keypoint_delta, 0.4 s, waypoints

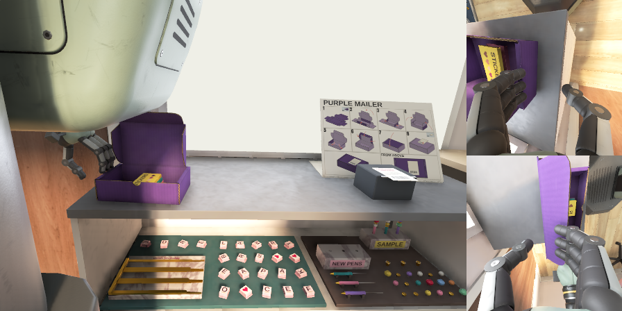R -257 75 728, 0 100 0, -4 0 -100, 35, tips 0 -28 145, 23 25 147, 0 25 146, -23 25 147. L -386 247 664, 37 93 -1, -93 37 4, 60, tips 0 39 145, 23 -39 146, 0 -38 147, -23 -38 146. Base. Camera 1029, 1 28 96, 100 -4 0

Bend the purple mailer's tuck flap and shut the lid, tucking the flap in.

R499526459500500504499500495t500500500i500500500m500500500r500501500 L501503499503499499495504500t500500500i500507500m500504500r500493501 B500500500
